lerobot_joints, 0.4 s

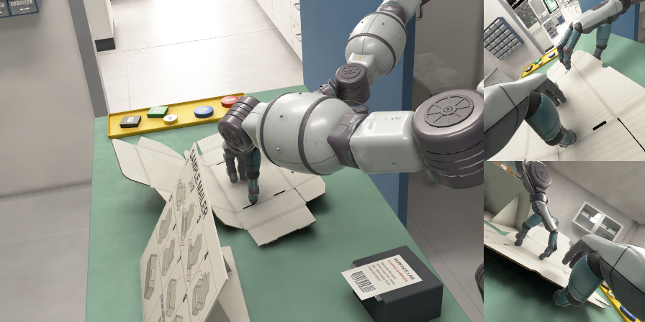R joints 13 66 -44 119 -39 -40 100, 585 -317 911, 62 6 -78, 78 7 62, 69, tips 21 13 153, 30 102 155, 6 103 155. L joints 75 13 -88 71 93 -47 -36, 686 -187 893, 0 -2 -100, -9 100 -2, 74, tips 22 -11 153, 30 -105 155, 6 -105 154. Torso joints 566. Base. Camera 901 1039 1675, -15 -85 -50, -97 22 -9
{"right_j1.pos": 12.9, "right_j2.pos": 66.1, "right_j3.pos": -43.8, "right_j4.pos": 119.2, "right_j5.pos": -38.7, "right_j6.pos": -39.7, "right_j7.pos": 99.7, "right_grip.pos": 58, "right_thumb_x.pos": 21.1, "right_thumb_y.pos": 13.3, "right_thumb_z.pos": 153.5, "right_index_x.pos": 29.7, "right_index_y.pos": 101.9, "right_index_z.pos": 154.9, "right_middle_x.pos": 5.5, "right_middle_y.pos": 102.6, "right_middle_z.pos": 154.6, "left_j1.pos": 75.5, "left_j2.pos": 13.4, "left_j3.pos": -88.3, "left_j4.pos": 70.9, "left_j5.pos": 92.9, "left_j6.pos": -46.8, "left_j7.pos": -36.1, "left_grip.pos": 62, "left_thumb_x.pos": 21.5, "left_thumb_y.pos": -10.8, "left_thumb_z.pos": 153.4, "left_index_x.pos": 29.7, "left_index_y.pos": -105.3, "left_index_z.pos": 154.7, "left_middle_x.pos": 6.0, "left_middle_y.pos": -105.4, "left_middle_z.pos": 154.3, "t1.pos": 565.8, "forward.pos": 0.0, "left.pos": 0.0, "turn_left.pos": 0.0}

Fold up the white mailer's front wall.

{"right_j1.pos": 13.0, "right_j2.pos": 66.1, "right_j3.pos": -43.8, "right_j4.pos": 119.2, "right_j5.pos": -38.6, "right_j6.pos": -39.6, "right_j7.pos": 99.6, "right_grip.pos": 57, "right_thumb_x.pos": 21.3, "right_thumb_y.pos": 13.9, "right_thumb_z.pos": 153.5, "right_index_x.pos": 29.7, "right_index_y.pos": 102.0, "right_index_z.pos": 154.9, "right_middle_x.pos": 5.6, "right_middle_y.pos": 102.7, "right_middle_z.pos": 154.6, "left_j1.pos": 75.4, "left_j2.pos": 13.3, "left_j3.pos": -88.4, "left_j4.pos": 70.6, "left_j5.pos": 92.8, "left_j6.pos": -46.8, "left_j7.pos": -36.2, "left_grip.pos": 63, "left_thumb_x.pos": 21.3, "left_thumb_y.pos": -10.5, "left_thumb_z.pos": 153.4, "left_index_x.pos": 29.8, "left_index_y.pos": -105.4, "left_index_z.pos": 154.7, "left_middle_x.pos": 6.0, "left_middle_y.pos": -105.5, "left_middle_z.pos": 154.4, "t1.pos": 565.7, "forward.pos": 0.0, "left.pos": 0.1, "turn_left.pos": 0.0}
